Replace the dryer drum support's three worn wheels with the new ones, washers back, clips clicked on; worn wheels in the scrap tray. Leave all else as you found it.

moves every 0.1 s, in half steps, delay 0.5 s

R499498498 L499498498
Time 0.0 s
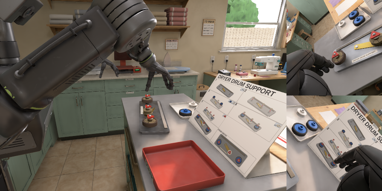C518 R517544419500600500593500536081t513490603i518589604m503590605r489590602l476588586e492488335 L451547495500600500407500464081t513510603i518411604m503410605r489410602l476412586e361533490

hold
Li501500500r500509501l500502501
Lm501500500r500536496l502520506
Li502500500m502500500r502554473l505545497
Lr502545457l506552474
Lr502522461l504534460
Ll502512467
Ll500501487
Lr500500498l501500498
Lr500500498l500500498
L499500498l501500498
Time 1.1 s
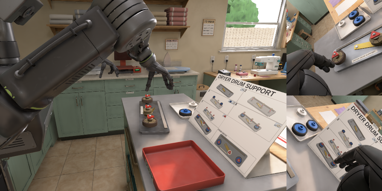C518 R517544419500600500593500536081t513490603i518589604m503590605r489590602l476588586e492488335 L451547495500600500407500464081t513510603i520411604m505410605r491466570l481464575e361533490

L499502498498500499500r500500498
L500504500496498499500l500499499
L501508502495498496500e501510498
L503510505493498496500r500499499e501516498
L505514505491496495500e500518500
L507516506489496495500e504522499
L509522505487496494500e508526500
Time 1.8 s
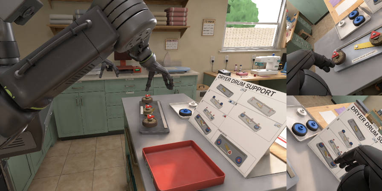C518 R517544419500600500593500536081t513490603i518589604m503590605r489590602l476588586e492488335 L451547495500600499407500464081t513511603i520411604m505410605r491467557l483468551e361534490

L513524504485498494500e510532501
L518528501483500493500e514532502
L523530498483500493500e516534502
L531534494482502491500e518534503
L538534490482502491500e528540504
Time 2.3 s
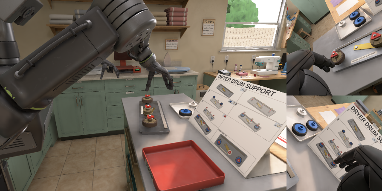C518 R517544419500600500593500536081t513490603i518589604m503590605r489590602l476588586e491488335 L452550496503600494407500462081t513511603i520411604m505410605r492466556l482467550e361537490

L544536483480504490500e532538505
L552534477480506490500e544540506
L561534469480510490500e550536508
L569530461482512491500e557532510
L575526455483514493500e563526512
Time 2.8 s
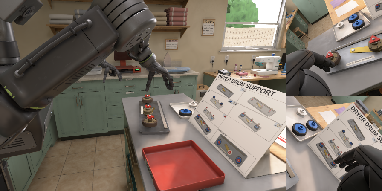C518 R517544419500600500593500536081t513490603i518589604m503590605r489590602l476588586e492488335 L457555496507598483407500462081t513511603i520411604m505410605r492466556l482467550e364544490

L579522448487516494500e571518512
L583518442491518495500e576512511
L584512438495520495500e578502512
L582508438499520496500e582492511
L579502439503520497500e578478512
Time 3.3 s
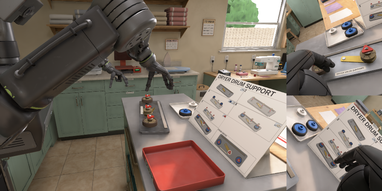C518 R517544419500600500593500536081t513490603i518589604m503590605r489590602l476588586e491488335 L468562491511595469406501467081t513511603i520411604m505410605r492466556l482467550e373550492

L575498442506520500500e578470510
L569494447510518501500e574458509
L562492455514516502500e569450507
L556490464516514502500e563442505
L547488474520512504500e555440503
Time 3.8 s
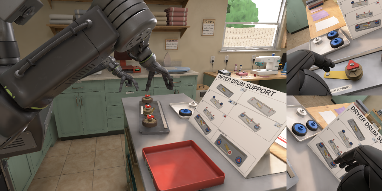C518 R517544419500600500593500536081t513490603i518589604m503590605r489590602l476588586e491487335 L484565481509593463402501479081t513511603i520411604m505410605r492466556l482467550e387550494

L539486486522508502500e549432501
L532484497524506503500e537434500
Re501502504 L527484508524502503500e532432499
L520482516524500503500e526434495
L517480521524498503500e518434495
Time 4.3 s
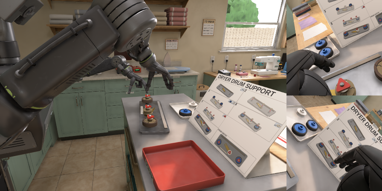C518 R517544419500600500593500536081t513490603i518589604m503590605r489590602l476588586e491487335 L496565472504595469400501490081t513511603i520411604m505410605r492466556l482467550e400541496

L511480528522498502500e514438494
L506480529520496502500e508446494
L504480530518496501500e506452493
L501480527516496500500e502458494
L499482525514496502500e504468495
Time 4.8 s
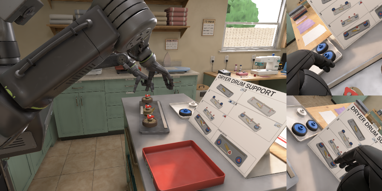C518 R517544419500600500593500536081t513490603i518589604m503590605r489590602l476588586e491487335 L502562473501599484400500493081t513511603i520411604m505410605r492466556l482467550e406529495

L499486518510496501500e504472495
L499490512
hold
hold
L498496499502500501500
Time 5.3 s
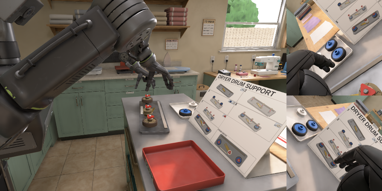C518 R517544419500600500593500536081t513490603i518589604m503590605r489590602l476588586e491487335 L504559480500600496400500491081t513511603i520411604m505410605r492466556l482467550e407520494

hold
L499498498
hold
hold
hold
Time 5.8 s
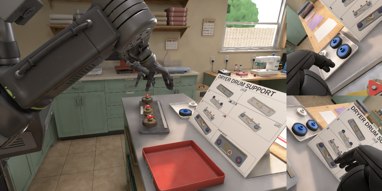C518 R517544419500600500593500536081t513490603i518589604m503590605r489590602l476588586e491487335 L504558482500600500401500490081t513511603i520411604m505410605r492466556l482467550e407517494

hold
L497496495
hold
L497496495
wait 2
R493516509500488500500 L501518488t500496501i500507501m500504500
R490534520500474500500 L505540476t500495501i500508501m500505500
R484554533500460500500 L510570463t500496501m500505500
R484566541500452500500 L515590454t500494500i500503500m500505500
R481570545502448501500 L514588456501500498500t500495500m500505500
R481572546502446501500 L511572462t500487502i500506501m500506501r500500499l500500499
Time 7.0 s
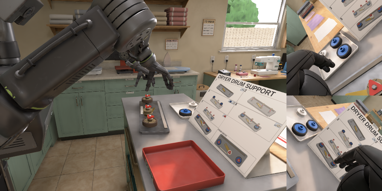C518 R517544419500600500593500536081t513490603i518589604m503590605r489590602l476588586e491488335 L504557482500600500401500490081t513511603i520411604m505411605r492466556l482467550e407517494

R478572548502446501500 L505544474t500499500i500501500m500502500r500501500l500501500
R478574548502446499500 L502522484i500499500r500501500
R478574548502446499500 Lr500500501
R481572546502446499500 L499502496r500499500
R482566543502450501500
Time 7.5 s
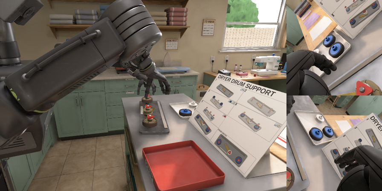C518 R514555426500600499581501559081t513490603i518589604m503590605r489590602l476588586e496495338 L506571476500600500401500490070t513502604i520420605m505419605r492466556l482467550e411521494

R486556535500458500500
R489538524502472501500
hold
hold
hold
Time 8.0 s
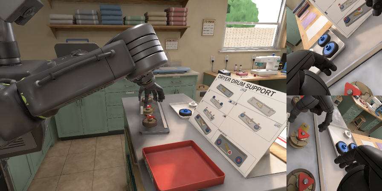C518 R511569436500600500555500584081t513490603i518589604m503590605r489590602l476588586e499507343 L507575474500600500401501490069t513501604i520420606m505420605r492466556l482468550e412523494

hold
hold
hold
hold
R495498495
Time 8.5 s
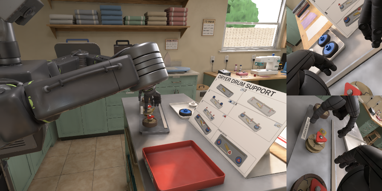C518 R509575440500600500541500591081t513490603i518589604m503590605r489590602l476588586e500512345 L507575474501600500401501490069t513501604i520420606m505420605r492466556l482468550e412523494

hold
hold
R499498496
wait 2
R501520498 L501518498
R501542498 L502542501e513510497
R501572498498498499500 L504572501e518516497
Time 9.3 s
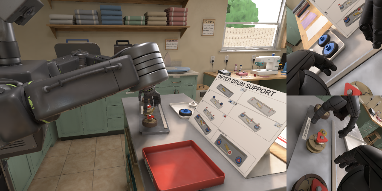C518 R509575440500600500541500591081t513490603i518589604m503590605r489590602l476588586e500512345 L507575474500600500401501490069t513501604i520420606m505420605r492466556l482468550e412523494

R503590497e503544519 L504590501e522526496
R501588496 L502586499
R499572496501500498500 L499568498500500500500
R499544498 L497542497
L497522497
hold
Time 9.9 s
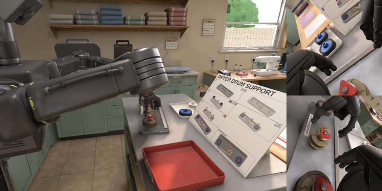C518 R509584440500600500541500591081t513490603i518589604m503590605r489590602l476588586e501516347 L507584474500600500401500490069t513501604i520420606m505420605r492466556l482468550e413525493

R497502497
hold
Rt500502501i500498501m500497500r500497500l500498501 Lt500497500i500502500m500503500
Rt500508501i500492501m500492500r500492500l500494503 Lt500491500i500507500m500508500
Rt500511501i500488501m500488500r500488500l500492504 Lt500488500i500511500m500512500
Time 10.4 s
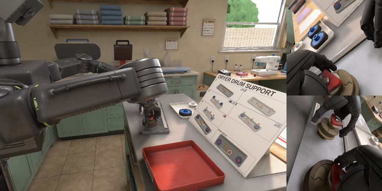C518 R510593440500600500541500591081t513490603i518589604m503590605r489590602l476588586e501520348 L508593474500600500401500490069t513501604i520420606m505420605r492466556l482468550e415528493

Rt500512500i500488500m500488500r500488500 Lt500488500i500511500m500512500
Rt500504501i500499500m500501500r500496500 Lt500489500i500511500m500512500
Rt501526501i499489502m500497500 Li500503500m500504500
Rt502547494i499477502m500490500 Lt502468493i499513498m500513496r500500498l501499498
Rt504557486i499468499m500484499 Lt505451481i498523495m499522491
R501500498t504554486i499466499 L499498498t506447476i498527494m499526490r500500498
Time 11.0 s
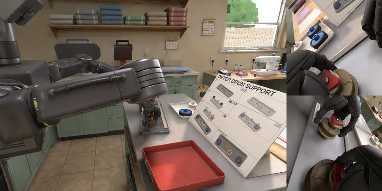C518 R509593440500600500541500591071t513497604i518581605m503581605r490580602l476582589e501520348 L508593474500600500401500490052t513493605i520428606m505429605r492466555l482468550e415528493

R501506498t505553484i499465497m501482498r500498500l500499501 Lt506447474i497530492m499529489r500500498l501500498
R500512500 Lr500500498
R500518500t505553484i499464497m501482498 L501492498r500500498l500500498
R500520500i498465497r500492500 L501486498t504454480i498527494m502526491r500500498l500500498
R501520498 L501482498t503461487i499522496m503522494r500500498
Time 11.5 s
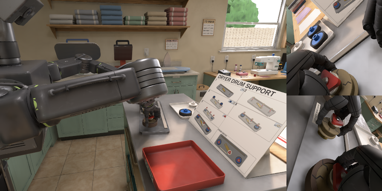C518 R509593439500600500541500591067t512502605i518582606m503582605r489579602l476579590e501520348 L508593474500600500401500490047t513490605i520430605m504430605r492466554l482467548e415528493

Rt505555483i499468498m501484499r500492500 L501478498t503456483i499525495m502524492r500500498l500500498
Rr501499500 L501476498t504452480i498527494m500527491r500500498
Lt504453480i497526494m499526491r500500498l500499498
Lt504460486i497522496m500523493r500499498
Rr500494500 Lt503462488i498521497m501522494
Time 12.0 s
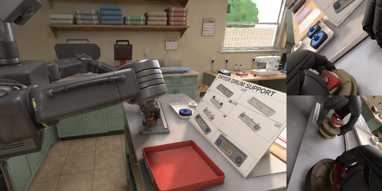C518 R509594440501600500541499591067t512501605i518581605m503580605r489576602l477577591e501521349 L507593474500600500401500490047t513490605i519430605m503430605r492466551l482467546e415528493

Li498521496l500499499
Lt504460487i498522496r500499499
Rr501497500
hold
L502500501
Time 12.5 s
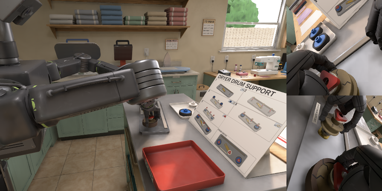C518 R509594440501600500541499591066t512502605i519581605m503581605r489577602l477577591e501521349 L507590474500600500401500490047t512490605i520430605m504430605r492466548l482466543e415527493

L501502502
hold
hold
hold
hold
R499512498 L502508501t504463489i498520497m500521494r499499500
